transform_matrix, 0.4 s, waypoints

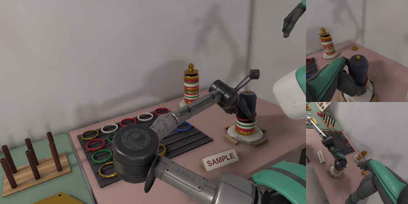R 421 -197 365, 0 -1 -100, 87 50 -1, 96, tips 15 -12 123, 21 106 124, 4 106 125, -13 107 122, -28 104 102. L 520 -81 95, -16 -58 -80, -93 36 -7, 67, tips 18 -12 126, 23 -99 127, 4 -90 126, -10 -40 66, -21 -39 59. Base. Camera -43 504 507, 84 -35 -41, -41 -91 -9
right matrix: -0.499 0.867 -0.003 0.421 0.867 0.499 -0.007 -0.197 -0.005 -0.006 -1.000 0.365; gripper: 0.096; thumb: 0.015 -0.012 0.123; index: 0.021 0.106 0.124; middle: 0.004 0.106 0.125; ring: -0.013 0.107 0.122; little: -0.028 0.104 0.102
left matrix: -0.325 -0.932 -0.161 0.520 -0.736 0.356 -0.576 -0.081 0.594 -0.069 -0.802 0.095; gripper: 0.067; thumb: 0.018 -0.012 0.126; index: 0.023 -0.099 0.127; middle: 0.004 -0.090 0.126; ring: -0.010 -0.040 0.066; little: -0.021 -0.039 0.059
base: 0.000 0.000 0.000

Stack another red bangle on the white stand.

right matrix: -0.488 0.873 -0.003 0.420 0.873 0.488 -0.009 -0.198 -0.006 -0.007 -1.000 0.365
left matrix: -0.325 -0.933 -0.155 0.518 -0.744 0.354 -0.568 -0.081 0.584 -0.069 -0.809 0.084; gripper: 0.052; thumb: 0.017 -0.018 0.126; index: 0.024 -0.098 0.126; middle: 0.004 -0.084 0.126; ring: -0.010 -0.041 0.066; little: -0.021 -0.039 0.060
